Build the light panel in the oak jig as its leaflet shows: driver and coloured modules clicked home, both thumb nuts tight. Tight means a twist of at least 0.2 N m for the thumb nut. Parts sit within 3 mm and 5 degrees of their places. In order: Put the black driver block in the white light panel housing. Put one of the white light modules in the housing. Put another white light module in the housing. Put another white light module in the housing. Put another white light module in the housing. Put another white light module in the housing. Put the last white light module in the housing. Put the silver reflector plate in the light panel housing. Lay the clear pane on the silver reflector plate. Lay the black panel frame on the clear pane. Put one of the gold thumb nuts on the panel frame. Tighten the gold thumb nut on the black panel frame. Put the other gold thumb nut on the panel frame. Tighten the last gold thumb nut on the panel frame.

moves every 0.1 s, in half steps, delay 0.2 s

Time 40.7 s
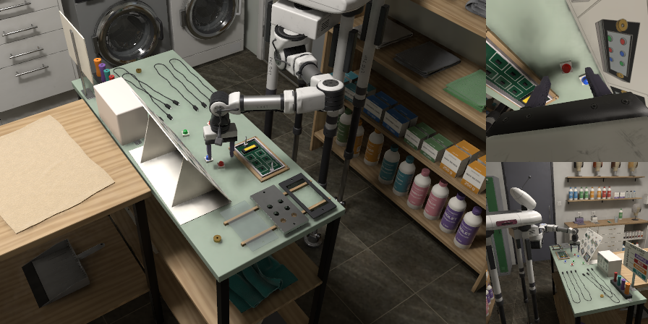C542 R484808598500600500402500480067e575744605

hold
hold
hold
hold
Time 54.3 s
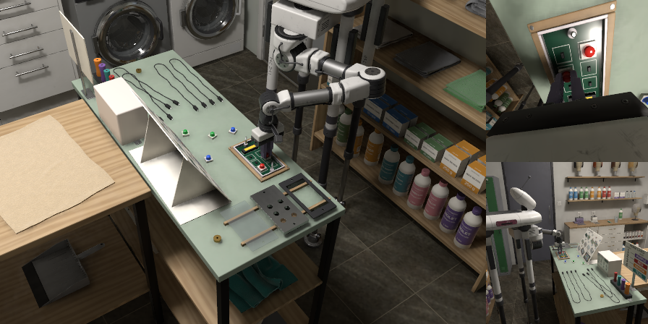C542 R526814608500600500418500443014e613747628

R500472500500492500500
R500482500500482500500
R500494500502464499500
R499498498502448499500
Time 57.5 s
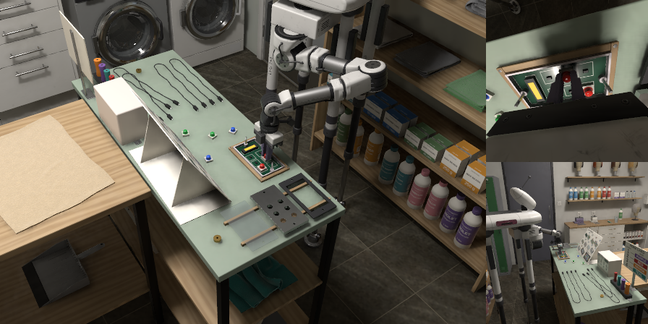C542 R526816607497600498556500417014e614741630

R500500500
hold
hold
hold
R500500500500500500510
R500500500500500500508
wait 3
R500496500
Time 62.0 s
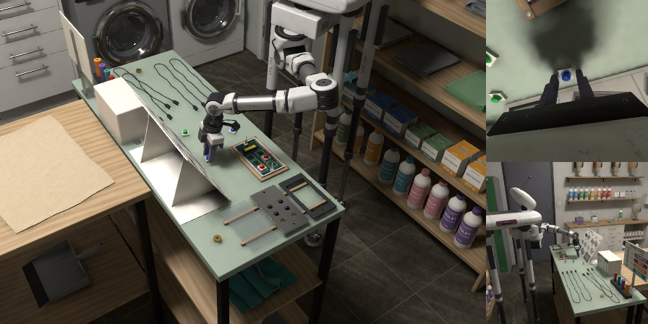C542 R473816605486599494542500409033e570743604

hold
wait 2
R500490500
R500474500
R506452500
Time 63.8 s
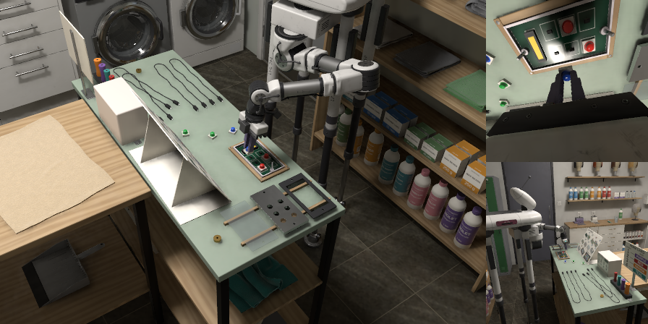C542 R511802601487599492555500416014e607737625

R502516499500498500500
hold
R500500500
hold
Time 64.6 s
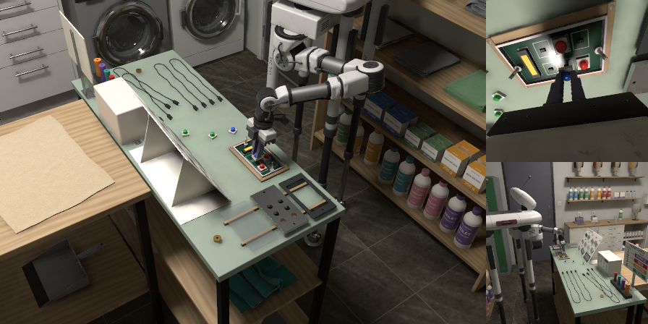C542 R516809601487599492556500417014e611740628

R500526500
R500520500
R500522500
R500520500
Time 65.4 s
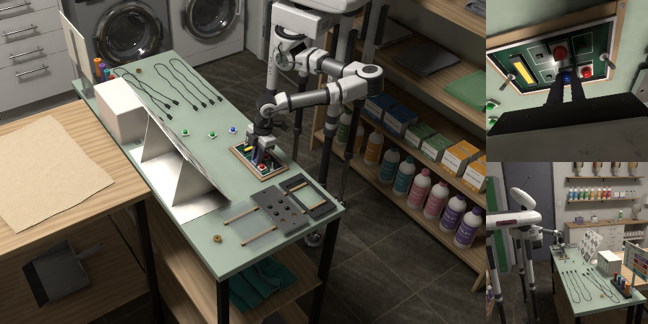C542 R516815601487599491556500417014e611744626

hold
hold
R500498500500500500510
R500498500500500500509
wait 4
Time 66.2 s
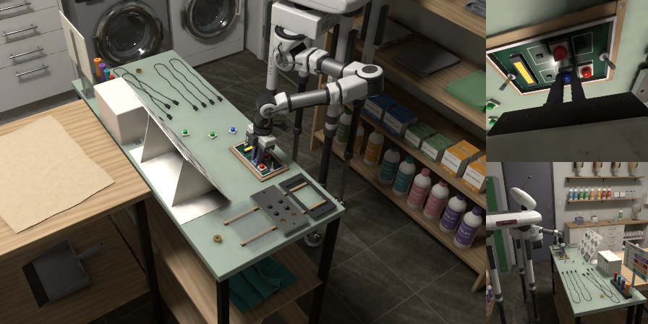C542 R516815601487599491556500417020e611743627

R500496500
R500488500
R502476499
R502466499
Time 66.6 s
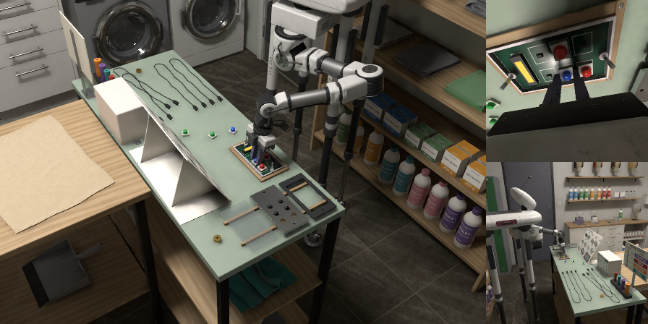C542 R516814601487599492556500417023e611743627

R494458514502504499500
R482456537501510498500
R468466563501528496500
R460482583502552493500
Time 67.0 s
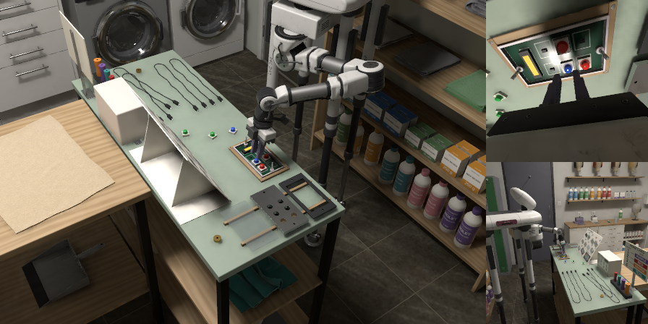C542 R516807603487599492554500416023e611740628

R457496594504572491500
R457500596503580489500
R457500594503580489500
R457500594501580489500
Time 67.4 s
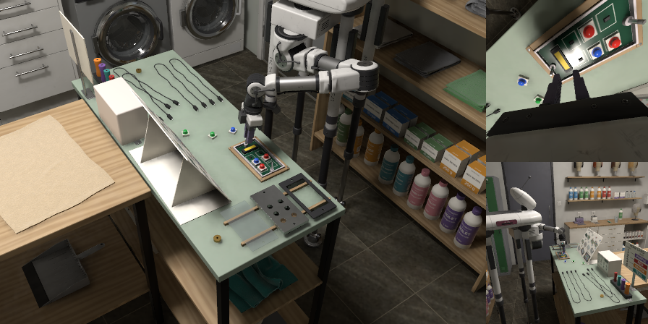C542 R508804619491600497519499402023e604737623

R457502590499572490500
R461506586500560492500e403498453
R466514570500540494500e416502462
R478524546e443510475
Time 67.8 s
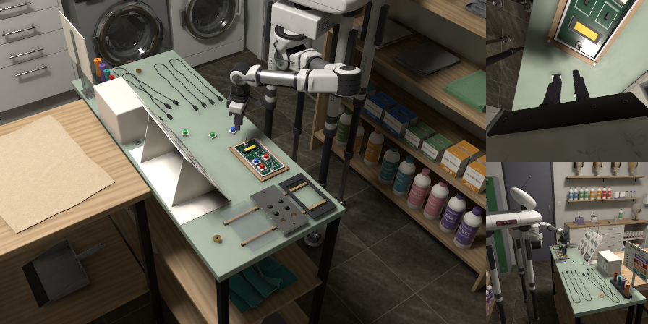C542 R499804638499600500466499406023e588735612

R488522522
R496512509
hold
hold
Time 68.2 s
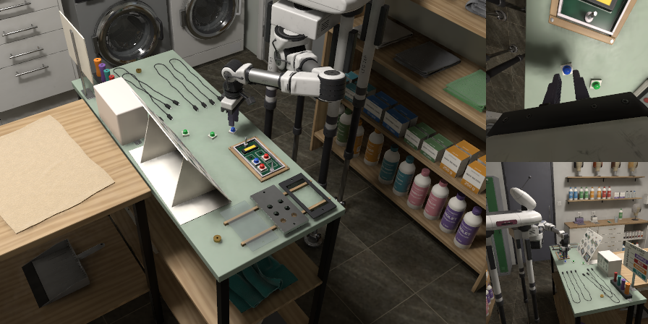C542 R494808647501600500455500411023e575736607

hold
R498512499501500502511
R496524499
R496532501
R498530501
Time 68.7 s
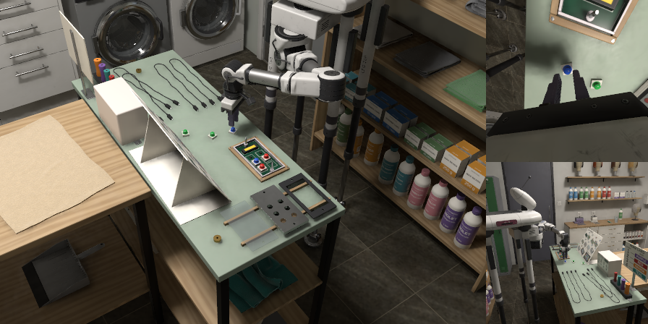C542 R494808647500600500455500411023e575737607

R499526502
R500520500
R500512500
hold
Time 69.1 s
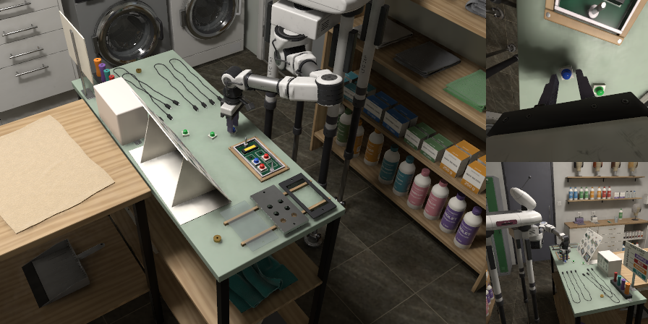C542 R494815647500600501455500411034e573739606

hold
hold
R500500500498500501466
hold
hold
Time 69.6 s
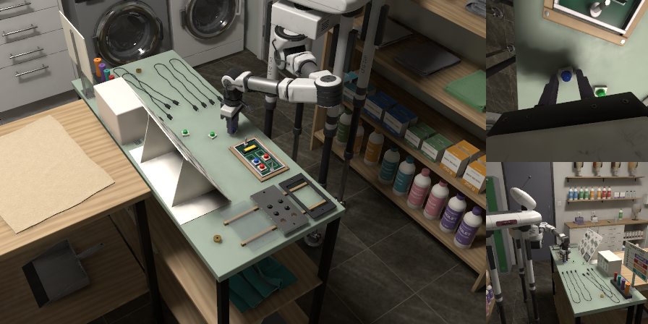C542 R494816647500600500455500411034e573740605

hold
hold
hold
R500488500
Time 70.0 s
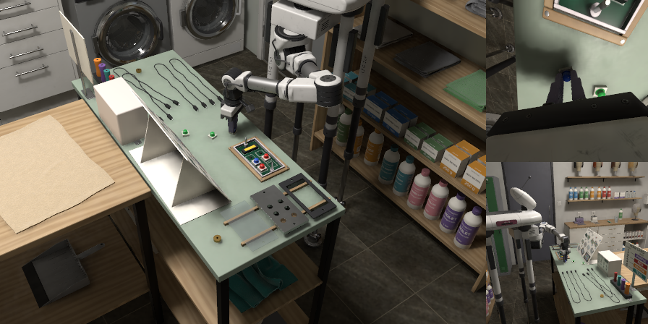C542 R494816647500600500455499411015e573740605

R500468500
R508444491500506500500
R522428475500514500500
R540434451502526499500
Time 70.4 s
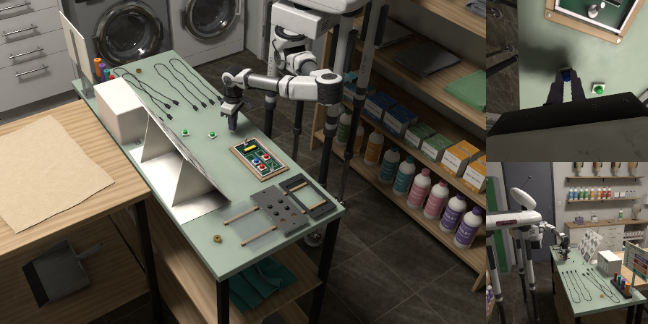C542 R494812647499600500455499411014e573738606

R558462429502538499500
R571486415500548500500
R576498409498550499500
R574504410498544499500
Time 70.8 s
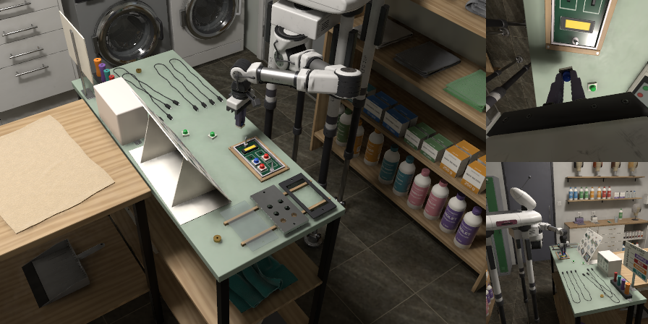C542 R503801636499600501437500422014e588737612

R570514413500534500500
R556526429500522500500
R533538457
R514536483
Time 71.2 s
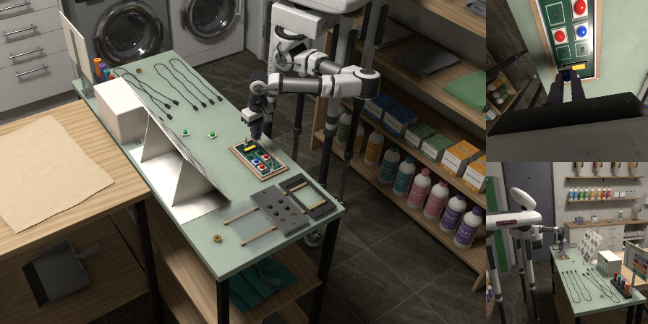C542 R518803618499600500418500443014e607745623

R503522495
R500506500
hold
hold
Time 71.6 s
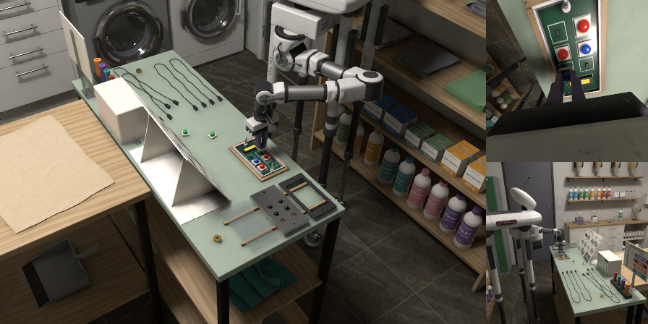C542 R521808614500600500417500445014e611749626

R498516501
R499532502
R499534502
R501526502
R501520502500498500500
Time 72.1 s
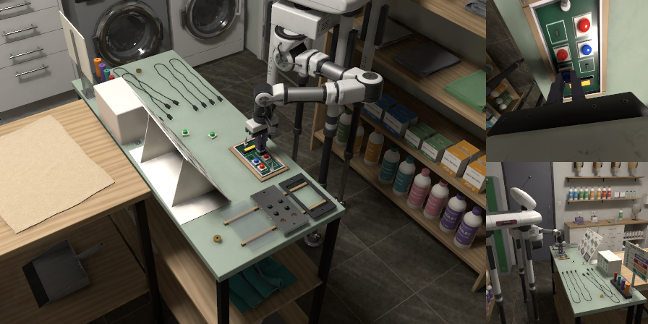C542 R521811615500600500417500445014e611750625

R500522500
R500524500
R500518500
R500514500
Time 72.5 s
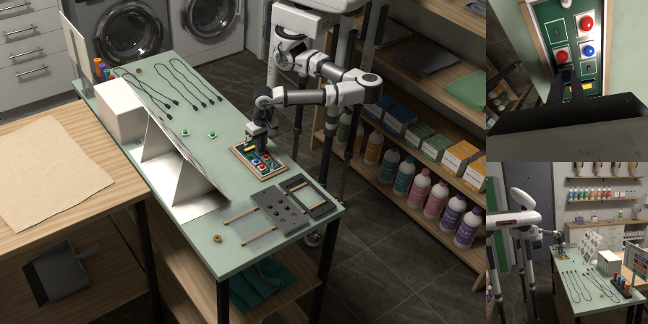C542 R521814615500600499417499444015e611751625

R500508500
hold
hold
R500490500
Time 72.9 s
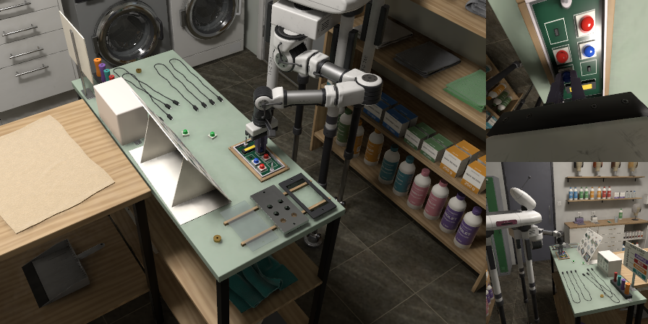C542 R521814615500600500417500444014e610751625

R500474500
R500472500500492500500
R500484500500482500500
R500494500500464500500
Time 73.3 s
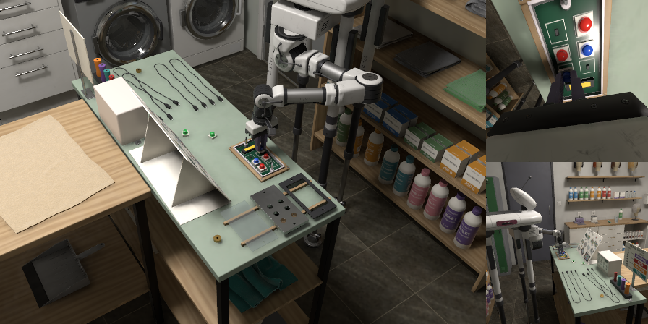C542 R520811615500600500417500444014e611750625

R500498500500448500500
R500498500500436500500e498494501
R500498500500432500500
R499496498502430499500
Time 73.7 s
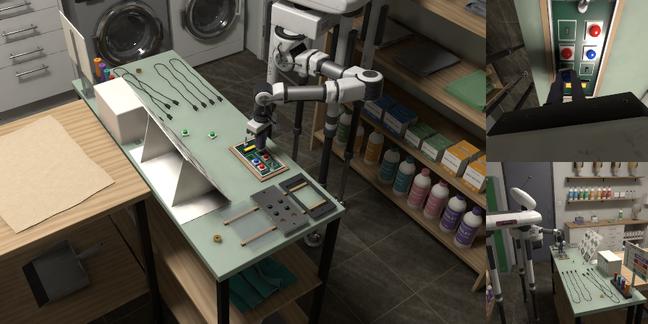C542 R520810615500600500436500423014e611748625

R500498500502430499500
R500498500500430500500
R500498500499430498500
R500496500499430498500e498492499
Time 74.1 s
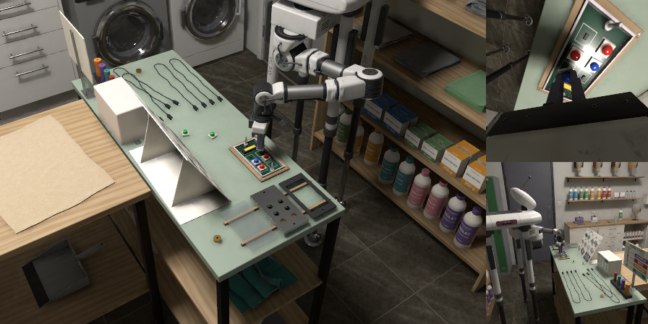C542 R520809615500600500480500402014e610746626

R499498498500430500500
R499498498500434500500
R499498498500440500500
R498498501500454500500
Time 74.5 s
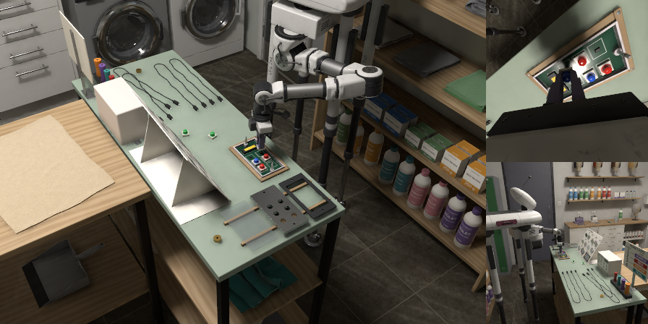C542 R520809614500600500529500404014e610744626

R499500498500470500500
R499500498500486500500
hold
hold
